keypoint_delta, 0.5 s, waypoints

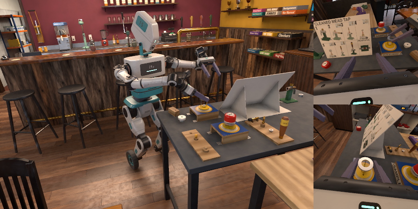R 282 487 1153, 79 57 19, 24 -1 -97, 57. L 406 407 1395, 26 58 -78, -95 0 -31, 80. Base. Camera 618, -2 41 91, 100 6 0

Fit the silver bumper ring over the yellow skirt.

R501509501502501492497501503 L500500500 B500500500
